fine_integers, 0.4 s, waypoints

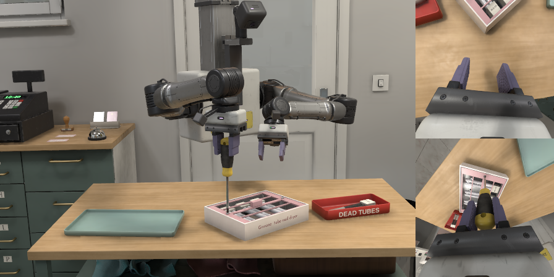R 662 -435 220, -1 0 -100, -89 -46 1, 31. L 483 -133 126, 42 -49 -76, -76 -65 0, 56. Base. Camera 1675 -1148 496, -82 53 -19, 55 84 -3
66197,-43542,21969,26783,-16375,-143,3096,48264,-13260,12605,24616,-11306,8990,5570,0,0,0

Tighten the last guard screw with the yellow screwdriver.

66288,-43519,21774,17250,-26207,-24,2148,48273,-13227,12611,24627,-11239,8921,5570,-7,-4,-4
